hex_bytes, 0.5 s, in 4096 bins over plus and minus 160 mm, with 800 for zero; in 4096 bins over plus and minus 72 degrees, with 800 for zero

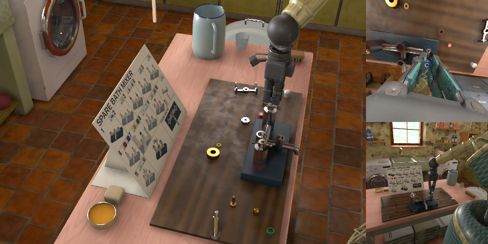R 275 889 1147, 0 100 0, 41 0 91, 14. Base. Camera 1925, 0 65 76, 100 0 0

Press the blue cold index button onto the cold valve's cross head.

8027F98A68008007F7FFF800800800
